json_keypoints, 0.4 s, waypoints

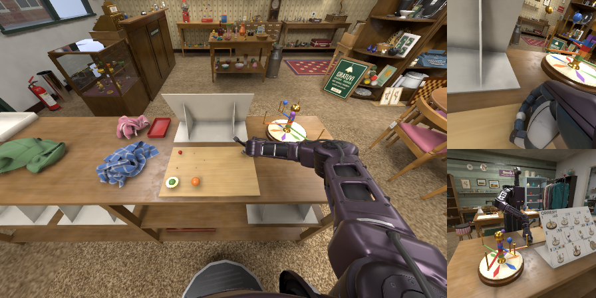R 632 -217 10, 32 28 -91, 67 -74 0, 3, tips 14 26 90, 16 48 92, 5 37 56, -8 34 51, -18 33 46. Base. Head -10 47. Camera 130 -16 588, 67 -12 -73, -17 -98 0
{"arm": {"points": [593.4, -250.7, 118.9, 623.8, -208.1, 10.3, 639.4, -225.6, 10.3], "thumb": [14.3, 26.5, 89.9], "index": [15.7, 48.4, 91.5], "middle": [5.3, 36.7, 55.7], "ring": [-8.0, 33.9, 50.6], "little": [-17.6, 32.8, 45.9]}, "base": [0.0, 0.0, 0.000], "head": [-0.174, 0.820]}

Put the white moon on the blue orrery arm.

{"arm": {"points": [592.2, -262.0, 144.1, 623.9, -220.8, 35.5, 637.2, -235.8, 35.5], "thumb": [14.6, 30.4, 88.3], "index": [16.0, 45.2, 89.6], "middle": [5.3, 37.7, 53.8], "ring": [-8.9, 34.9, 48.9], "little": [-17.7, 33.9, 44.2]}, "base": [0.1, 0.0, 0.000]}
